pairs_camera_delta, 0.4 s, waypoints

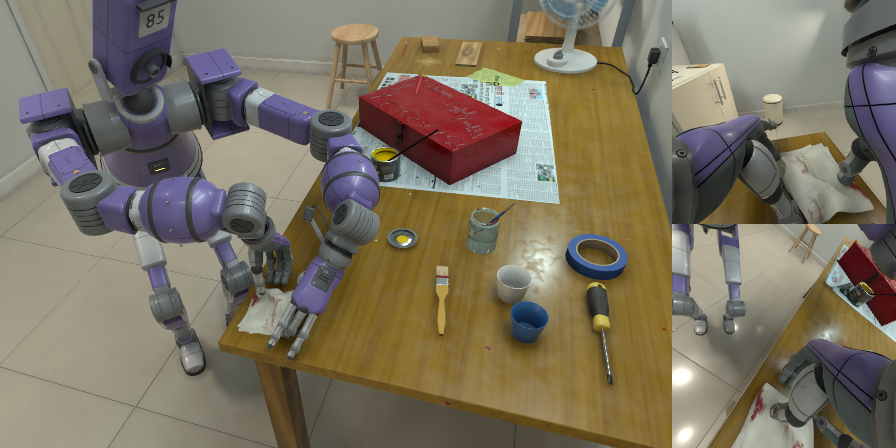R -139 119 1037, -1 93 36, 32 -33 89, 33, tips 15 23 124, 21 71 125, 4 70 125, -13 70 122. L -92 174 979, -46 62 64, 24 -60 76, 96, tips 9 9 123, 24 -132 109, 4 -78 125, -16 -134 108. Camera 767, -6 -77 -63

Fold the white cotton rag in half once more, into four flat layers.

R: position x=+3 y=-21 z=+12 rotation rx=+0.0 ry=+0.4 rz=+0.3 grip=-1 thumb thumb_x=+0 thumb_y=+1 thumb_z=+0 index index_x=+0 index_y=-2 index_z=+0 middle middle_x=+0 middle_y=+1 middle_z=+0 ring ring_x=+0 ring_y=+2 ring_z=+0 | L: position x=+11 y=-5 z=-10 rotation rx=+0.4 ry=+0.0 rz=+0.0 thumb thumb_x=+0 thumb_y=+0 thumb_z=+0 index index_x=+0 index_y=-2 index_z=-2 middle middle_x=-1 middle_y=+2 middle_z=+1 ring ring_x=+0 ring_y=+0 ring_z=+0
